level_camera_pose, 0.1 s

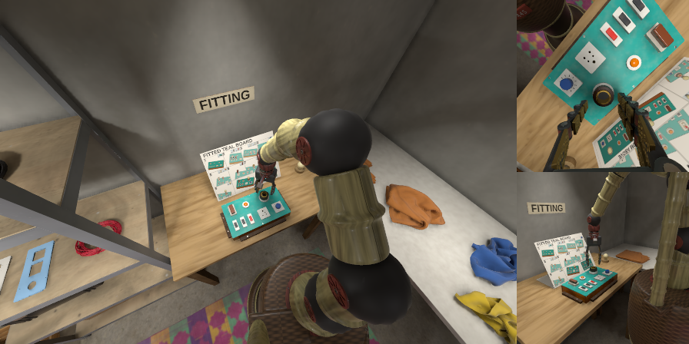R 36 789 467, 0 100 1, -95 -1 33, 63. Base. Camera 914, 0 80 60, 100 0 0
R509697367500600501405499533063 B500500500

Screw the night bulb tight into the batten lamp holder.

R515694372499600506403497525063
